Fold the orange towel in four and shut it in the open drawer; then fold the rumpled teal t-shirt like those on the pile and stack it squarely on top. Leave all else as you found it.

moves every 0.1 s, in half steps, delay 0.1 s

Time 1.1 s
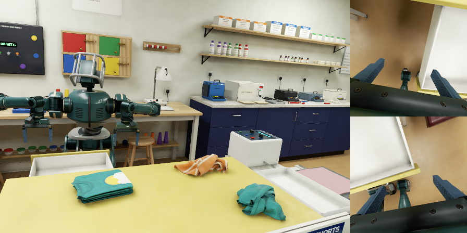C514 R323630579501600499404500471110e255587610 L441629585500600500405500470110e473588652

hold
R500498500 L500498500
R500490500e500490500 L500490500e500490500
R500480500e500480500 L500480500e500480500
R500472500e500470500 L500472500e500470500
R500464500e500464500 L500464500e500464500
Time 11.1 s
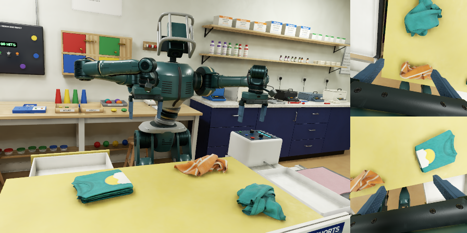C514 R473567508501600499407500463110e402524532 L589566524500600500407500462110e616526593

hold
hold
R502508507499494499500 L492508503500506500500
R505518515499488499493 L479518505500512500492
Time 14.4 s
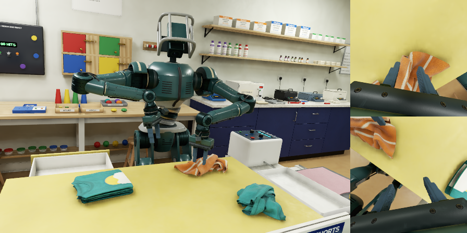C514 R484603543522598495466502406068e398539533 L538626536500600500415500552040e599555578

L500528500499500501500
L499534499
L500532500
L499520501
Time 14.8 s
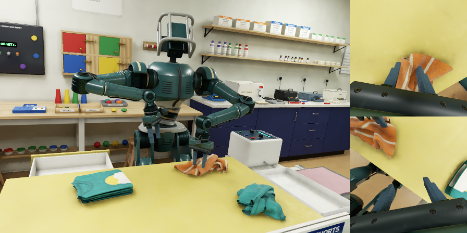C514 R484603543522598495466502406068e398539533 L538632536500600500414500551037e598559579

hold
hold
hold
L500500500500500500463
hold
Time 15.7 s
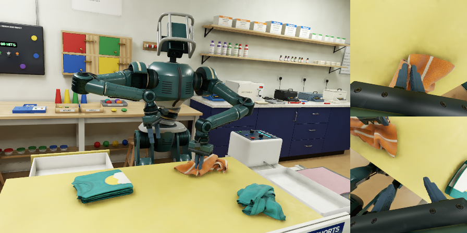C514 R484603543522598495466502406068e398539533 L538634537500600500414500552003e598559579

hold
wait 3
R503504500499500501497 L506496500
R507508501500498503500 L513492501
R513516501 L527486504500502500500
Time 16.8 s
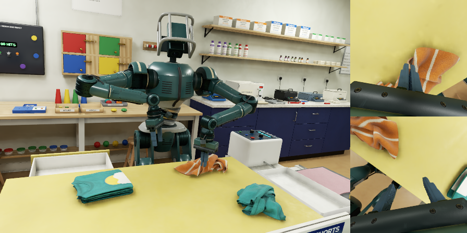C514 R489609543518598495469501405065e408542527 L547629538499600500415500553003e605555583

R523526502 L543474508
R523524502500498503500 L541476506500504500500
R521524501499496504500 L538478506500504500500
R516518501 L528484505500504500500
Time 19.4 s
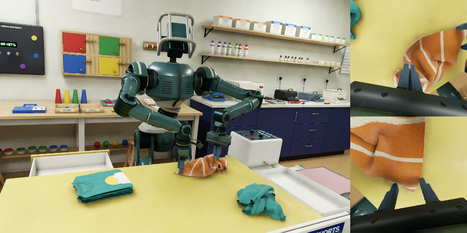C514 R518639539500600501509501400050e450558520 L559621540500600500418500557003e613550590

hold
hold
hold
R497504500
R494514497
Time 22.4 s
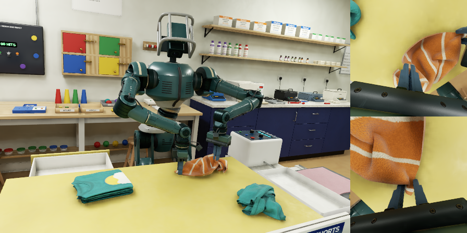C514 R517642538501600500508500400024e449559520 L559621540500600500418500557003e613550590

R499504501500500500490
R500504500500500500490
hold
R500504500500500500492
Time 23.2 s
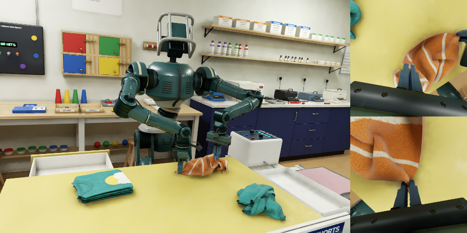C514 R517642539500600500508500400007e449559520 L559621540500600500418500557003e613550590

hold
hold
hold
hold
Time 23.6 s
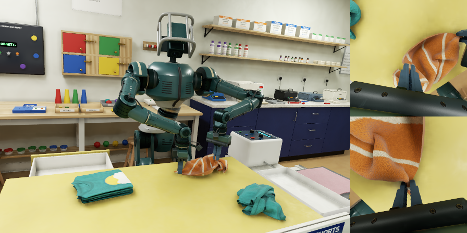C514 R517642539501600500508500400007e449559520 L559621540500600500418500557003e613550590

hold
hold
hold
R497492497 L503492500
R494476492499502499500 L506484503497500500500
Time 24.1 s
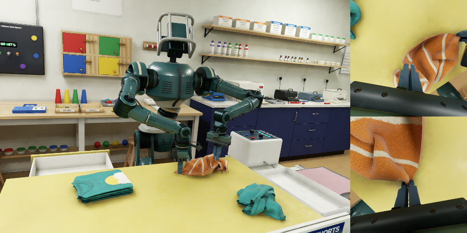C514 R516641539500600501508501400005e448558520 L559621540500600500418500557003e613550591

R491452486498506496500 L509472505496500502500
R487434485500508494500 L509460508494500503500
R485424483500508494500 L510452510494500503500
R485420483500510494500 L512448511496498504500
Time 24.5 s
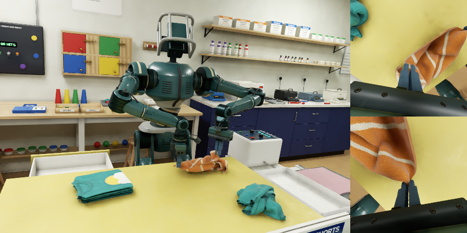C514 R514628535505600500503500400005e441551518 L561613542498600496418501557003e617546595

R485420483500510494500 L512446511496498504500
R485420483500510494500 L509446511494498503500
R486418486500510494500 L506444511494500503500
R487420488500510494500 L504442510494500503500
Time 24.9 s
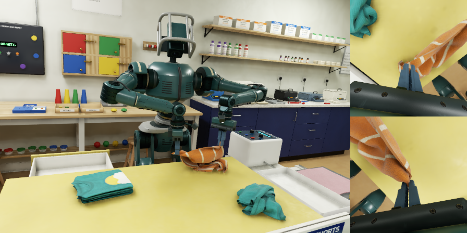C514 R511610532509600500496500400004e433542518 L563601544495600492417500556003e621541600

R486420489498510493500 L503440508494498503500e513472521
R487420490498510493500 L500440508496498504500e510468515
R488418492500508492500 L497438509493500504500
R490418496500504492500 L496436507492500506500
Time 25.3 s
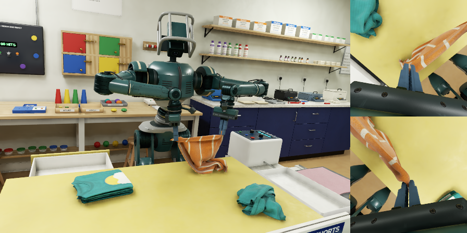C514 R508592530515599498489500401005e425535520 L563588546492599487416500555003e623535604

R490416496498504490500 L496432507490500507500
R490420496497504489500 L495432509490500507500
R489418495497504489500e466462515 L493430510490500504500
R487418496500504489500 L495430509490500504500
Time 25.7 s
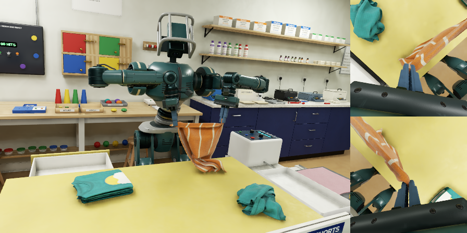C514 R506574529524597496487499401005e418527522 L562572548487597479416500555003e624530609

R489418497500504489500 L496428510492502506500
R490420499497506489500 L496426513492502506500
R487416499497506489500 L496424513490500504500
R487416499498504490500 L496422513490500504500
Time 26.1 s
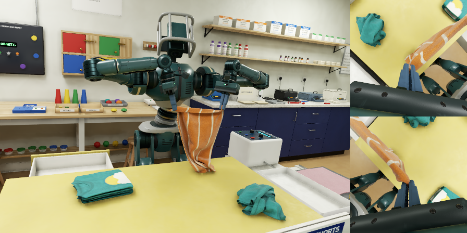C514 R504555530533594494484499401005e413522526 L560556550482594472416500555003e625525612

R487416499498504490500 L496420513492500506500e499470513
R487416502498506490500 L496420513493500504500e497466511
R487416502497506489500e486468517 L496418513492500503500e496466510
R486416503497506489500 L495416514492500503500
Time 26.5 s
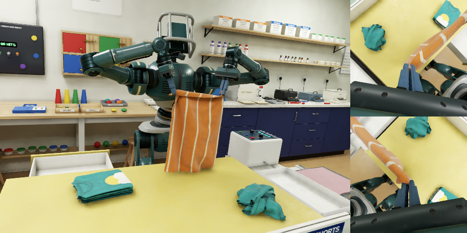C514 R502537531541591492482500402005e410516529 L558538552477591465417500555003e625518615

R487414505498506490500 L496414516492500506500
R487414505498506490500 L496412516490500504500
R489416506498506490500 L497414514492500503500
R489422506497506492500 L496418513494500503500
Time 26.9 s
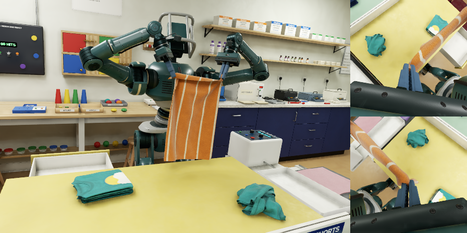C514 R500521533548587490480500402005e409512530 L556521555472587459417500555003e624514615

R492442503497504494500e499476510 L497438511496500502500e490470502
R493464502498504496500 L502462507497498500500
R494482497 L504482504
L504494501
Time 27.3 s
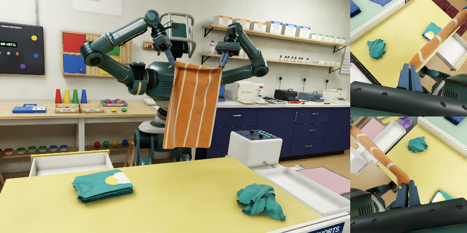C514 R499510534552585488479500402005e409507532 L555509557470584455416500555003e622508615

hold
R497500494
hold
hold
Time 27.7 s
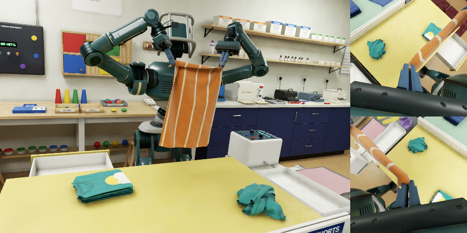C514 R499510534552585489479500402005e409507532 L555509557470584455416500555003e622507615

hold
hold
hold
hold
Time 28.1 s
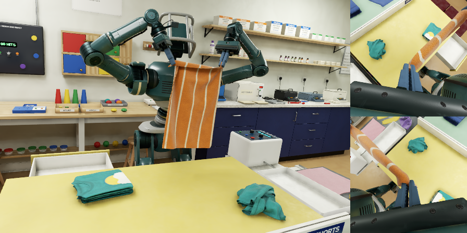C514 R499510534552585489479500402005e409507532 L555509557470584455416500555003e622507615

hold
hold
hold
hold
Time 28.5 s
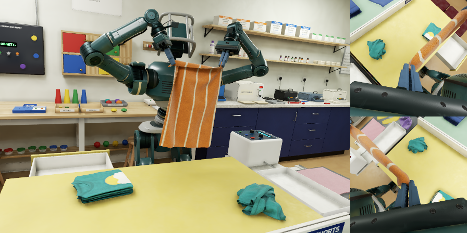C514 R499510534552585489479500402005e409507532 L555509557470584455416500555003e622507615

hold
hold
hold
hold
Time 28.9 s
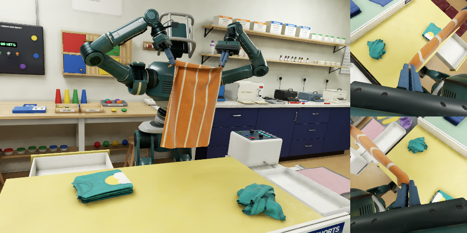C514 R499510534552585489479500402005e409507532 L555509557470584455416500555003e622507615

hold
hold
hold
hold
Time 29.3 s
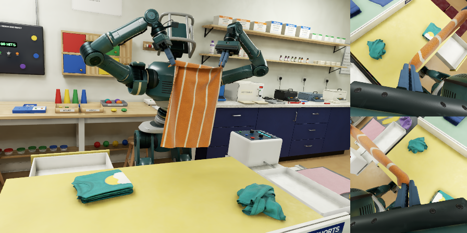C514 R499510534552585489479500402005e409507532 L555509557470584455416500555003e622507615

hold
hold
hold
hold
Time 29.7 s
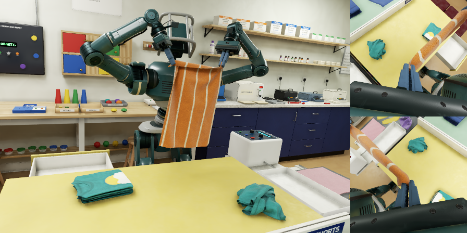C514 R499510534552585489479500402005e409507532 L555509557470584455416500555003e622507615

hold
hold
hold
hold
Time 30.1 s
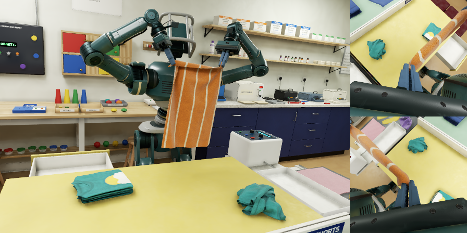C514 R499510534552585489479500402005e409507532 L555509557470584455416500555003e622507615

hold
hold
hold
hold
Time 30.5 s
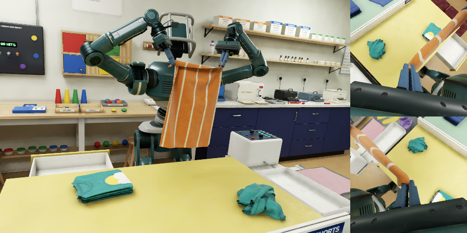C514 R499510534552585489479500402005e409507532 L555509557470584455416500555003e622507615

hold
hold
hold
hold
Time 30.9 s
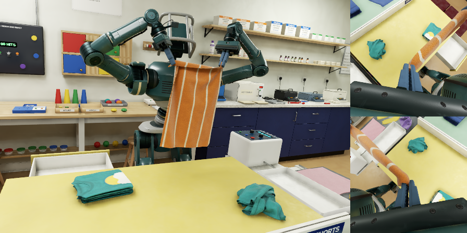C514 R499510534552585489479500402005e409507532 L555509557470584455416500555003e622507615

hold
hold
hold
hold
hold
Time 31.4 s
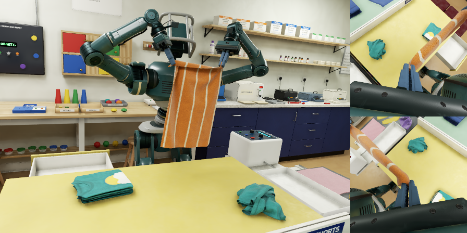C514 R499510534552585489479500402005e409507532 L555509557470584455416500555003e622507615

hold
hold
hold
hold
hold
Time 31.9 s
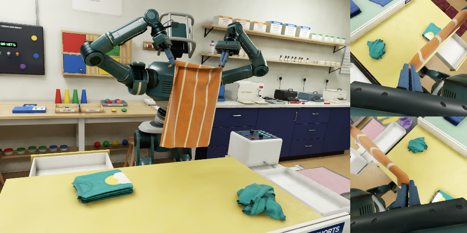C514 R499510534552585489479500402005e409507532 L555509557470584455416500555003e622507615

hold
hold
hold
hold
